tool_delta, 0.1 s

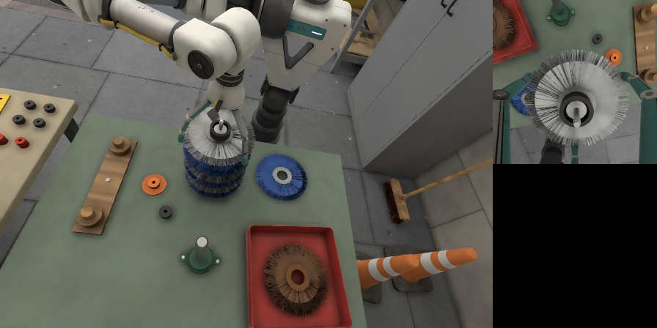R 22 547 419, 0 100 0, -68 0 73, 175, tips 0 -99 197, 89 52 195, -89 52 195. Base. Camera 782, 15 84 52, 99 -17 0

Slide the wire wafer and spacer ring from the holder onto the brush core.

R501500519t500521506i471483509m529484509 B500500500
